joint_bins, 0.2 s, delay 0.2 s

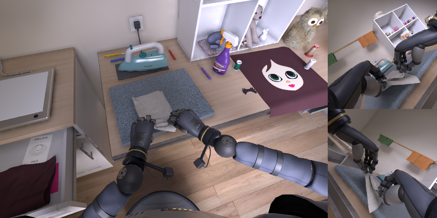R joints 15 52 -61 119 -52 -16 92, 438 -62 808, 49 47 -74, 53 51 68, 0, tips 16 46 121, 21 58 125, 4 56 124, -12 54 122, -27 56 109. L joints -13 16 -45 125 -54 -43 55, 416 21 828, 65 -15 -74, -73 15 -67, 0, tips 16 -44 122, 21 -58 126, 4 -57 124, -13 -52 121, -27 -53 109. Torso joints 661. Base. Head -4 55. Camera 122 -5 1362, 57 -4 -82, -7 -100 0

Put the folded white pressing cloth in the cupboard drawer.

109 120 148 126 106 139 139 71 128 125 128 128 131 128 128 131 128 128 132 128 128 132 128 128 128 128 129 129 127 127 0 128 128 128 128 128 128 128 128 128 128 128 128 128 128 128 128 128 128 128 128 128
